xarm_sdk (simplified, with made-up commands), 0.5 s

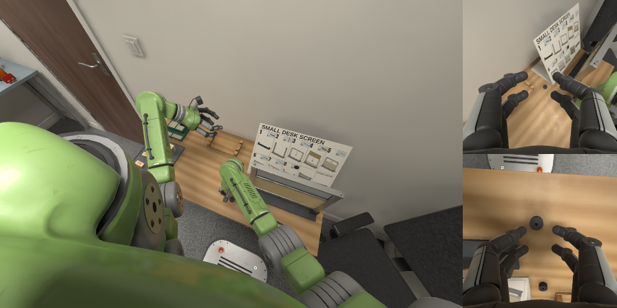R 377 147 800, 0 -1 -100, -8 100 -1, 41, tips 19 -28 146, 18 28 146, -18 28 147, -18 -29 146. L 516 284 1103, 49 -59 -64, -76 -65 0, 39, tips 19 28 147, 18 -28 147, -18 -28 147, -18 28 147. Base. Camera 96 30 1653, 49 21 -85, 40 -92 0
right.set_servo_cartesian([377.0, 147.0, 800.0, -179.6, 0.1, -175.2])
right.set_gripper_position(274)
right.move_thumb(18.5, -28.4, 146.3)
right.move_index(18.4, 28.3, 146.5)
right.move_middle(-18.4, 28.2, 146.6)
right.move_ring(-18.4, -28.5, 146.2)
left.set_servo_cartesian([516.4, 283.5, 1102.7, 179.9, -50.1, -49.7])
left.set_gripper_position(265)
left.move_thumb(18.5, 27.8, 146.9)
left.move_index(18.4, -27.5, 146.6)
left.move_middle(-18.4, -27.9, 146.7)
left.move_ring(-18.4, 27.6, 146.7)
base.move(0.0, 0.0, 0.0)

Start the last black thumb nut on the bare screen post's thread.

right.set_servo_cartesian([377.8, 140.5, 770.4, -180.1, -0.2, -175.2])
right.set_gripper_position(276)
right.move_thumb(18.5, -28.5, 146.3)
right.move_index(18.4, 28.9, 146.4)
right.move_middle(-18.4, 28.3, 146.5)
right.move_ring(-18.4, -28.6, 146.1)
left.set_servo_cartesian([516.4, 283.6, 1102.7, 179.9, -50.1, -49.7])
left.set_gripper_position(266)
left.move_index(18.4, -27.3, 146.7)
left.move_middle(-18.4, -27.8, 146.7)
left.move_ring(-18.4, 27.2, 146.6)
base.move(0.0, -0.1, 0.0)
